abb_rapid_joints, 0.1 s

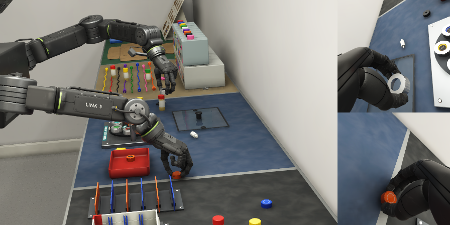R joints 102 47 -119 71 89 -39 26, 669 -337 19, 0 0 -100, 100 4 0, 19, tips 13 23 104, 20 54 105, 6 55 105, -8 34 52, -17 33 47. L joints 107 45 -105 89 106 -51 -6, 593 151 114, 0 0 -100, -68 73 0, 29, tips 13 -18 104, 21 -59 105, 5 -59 105, -8 -36 46, -18 -35 42. Torso joints 627. Base. Camera 827 -1699 604, -12 95 -29, 99 10 -7
T_ROB_R: MoveAbsJ [102.0,47.5,-118.9,70.6,89.1,-39.5,25.7], vmax, fine, tool0;
T_ROB_R: g_MoveTo 18.7;
T_ROB_R: Set_thumb [12.9,23.1,104.3];
T_ROB_R: Set_index [19.6,53.8,105.0];
T_ROB_R: Set_middle [5.5,55.1,105.3];
T_ROB_R: Set_ring [-8.2,33.6,51.6];
T_ROB_R: Set_little [-17.4,33.0,46.6];
T_ROB_L: MoveAbsJ [107.0,44.8,-104.8,89.2,105.6,-50.8,-6.0], vmax, fine, tool0;
T_ROB_L: g_MoveTo 28.7;
T_ROB_L: Set_thumb [13.1,-17.8,104.4];
T_ROB_L: Set_index [20.7,-58.8,105.5];
T_ROB_L: Set_middle [5.4,-59.5,105.1];
T_ROB_L: Set_ring [-8.1,-36.2,46.5];
T_ROB_L: Set_little [-18.5,-35.4,42.2];
Set_torso [626.7];
Set_base [0.0,0.0,0.0];

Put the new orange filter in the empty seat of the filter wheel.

T_ROB_R: MoveAbsJ [106.1,47.7,-119.7,71.5,91.5,-42.2,24.3], vmax, fine, tool0;
T_ROB_R: g_MoveTo 3.3;
T_ROB_R: Set_thumb [13.0,32.8,102.1];
T_ROB_R: Set_index [18.8,49.9,103.9];
T_ROB_R: Set_middle [5.3,48.2,103.0];
T_ROB_R: Set_ring [-8.2,33.6,49.6];
T_ROB_R: Set_little [-17.3,33.0,44.8];
T_ROB_L: MoveAbsJ [107.0,44.9,-104.7,89.2,105.6,-50.8,-5.9], vmax, fine, tool0;
T_ROB_L: g_MoveTo 13.7;
T_ROB_L: Set_thumb [15.2,-36.7,99.5];
T_ROB_L: Set_index [18.6,-48.9,102.8];
T_ROB_L: Set_middle [5.4,-51.4,102.0];
T_ROB_L: Set_ring [-8.2,-35.6,46.9];
T_ROB_L: Set_little [-18.2,-35.4,42.2];
Set_base [0.1,-0.2,0.0];
